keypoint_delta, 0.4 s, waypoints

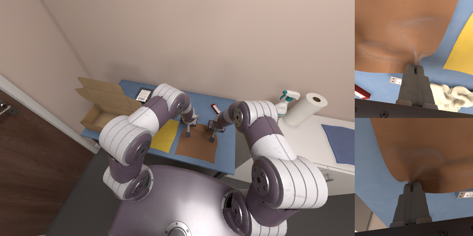R 228 750 426, 9 94 33, -97 0 25, 2. L 75 750 467, 9 94 34, -97 0 25, 2. Base. Camera 1634, 0 82 57, 100 0 0

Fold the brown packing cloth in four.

R497499490508497506499498508 L497498489506498507497498510 B500500500
